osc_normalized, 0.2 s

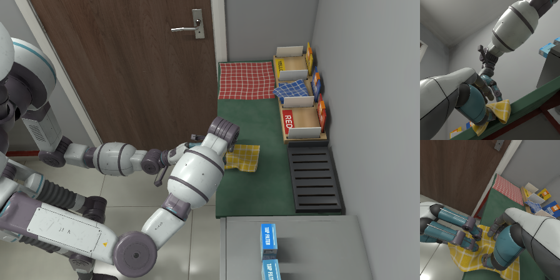R 726 152 28, -2 -13 -99, 18 97 -13, 48, tips 21 24 153, 30 92 154, 6 92 155. L 667 138 21, 97 -5 -22, -22 2 -97, 22, tips 21 -37 153, 30 -79 155, 6 -79 155. Base. Camera 781 -649 1125, -8 62 -78, 100 3 -8

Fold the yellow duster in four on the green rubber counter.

[0.000, 0.002, -0.010, 0.000, 0.000, 0.000, 0.19, 0.000, 0.000, 0.000, 0.000, 0.000, 0.000, 0.000, 0.000, 0.000, 0.000, 0.000, 0.000, 0.000, 0.000, 0.000, 0.63, 0.000, 0.000, 0.000, 0.000, 0.000, 0.000, 0.000, 0.000, 0.000, 0.000, 0.000, 0.000]
